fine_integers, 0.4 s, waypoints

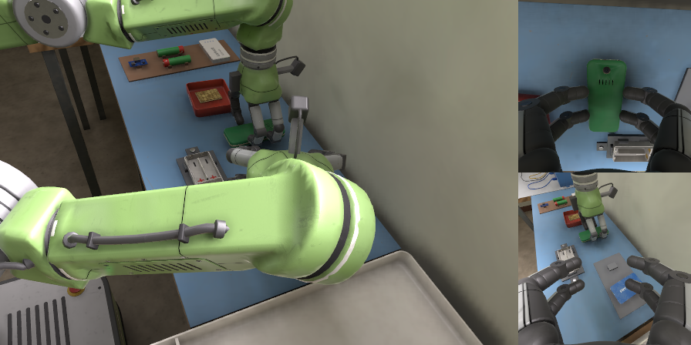R 533 -252 141, 35 74 -57, 91 -42 0, 59, tips 19 -38 139, 18 38 139, -18 37 139, -18 -38 139. L 590 -34 17, 0 -2 -100, 1 -100 2, 41, tips 18 30 131, 18 -27 130, -18 -28 130, -18 29 130. Base. Camera 332 -585 513, 32 63 -71, 92 -40 5
53299,-25151,14054,-20414,-13005,-10652,5942,1852,-3777,13886,1842,3765,13877,-1842,3738,13853,-1842,-3784,13880,58959,-3445,1731,31253,144,15,4144,1839,2995,13098,1842,-2749,12995,-1842,-2792,13007,-1842,2865,13034,0,0,0

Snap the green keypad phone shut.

53290,-25167,14021,-20412,-13005,-10653,5974,1852,-3798,13895,1842,3761,13886,-1842,3770,13858,-1842,-3760,13890,59806,-8669,2162,31260,145,15,2685,1839,2860,13062,1842,-2247,12793,-1842,-2190,12806,-1842,2167,12834,-4,4,1
